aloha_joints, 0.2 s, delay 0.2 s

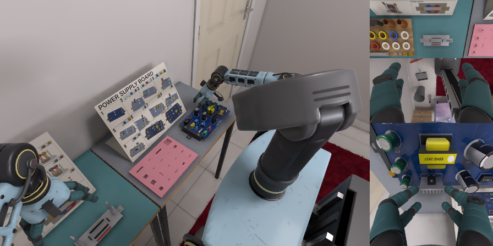R joints 51 81 -64 88 -97 53 95, 521 -497 71, 41 2 -91, -2 100 1, 48, tips 19 -31 131, 19 32 131, -19 29 131, -19 -29 131. L joints 126 69 -99 116 -67 107 -41, 383 281 319, 0 0 -100, 0 -100 0, 112, tips 19 66 131, 19 -66 131, -19 -66 131, -19 66 131. Torso joints 680. Base. Camera 70 247 814, 41 -55 -73, -79 -61 2
[2.196, 1.208, -1.721, 2.023, -1.173, 1.861, -0.713, 1.00, 0.019, 0.066, 0.131, 0.019, -0.066, 0.131, -0.019, -0.066, 0.131, -0.019, 0.066, 0.131, 0.889, 1.414, -1.109, 1.529, -1.690, 0.931, 1.667, 0.43, 0.019, -0.031, 0.131, 0.019, 0.032, 0.131, -0.019, 0.029, 0.131, -0.019, -0.029, 0.131, 0.680, 0.000, 0.000, 0.000]

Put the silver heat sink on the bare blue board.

[2.196, 1.209, -1.721, 2.023, -1.173, 1.861, -0.713, 1.00, 0.019, 0.066, 0.131, 0.019, -0.066, 0.131, -0.019, -0.066, 0.131, -0.019, 0.066, 0.131, 0.921, 1.469, -1.077, 1.596, -1.670, 0.997, 1.681, 0.55, 0.019, -0.043, 0.131, 0.019, 0.043, 0.131, -0.019, 0.043, 0.131, -0.019, -0.043, 0.131, 0.680, 0.000, 0.000, 0.000]
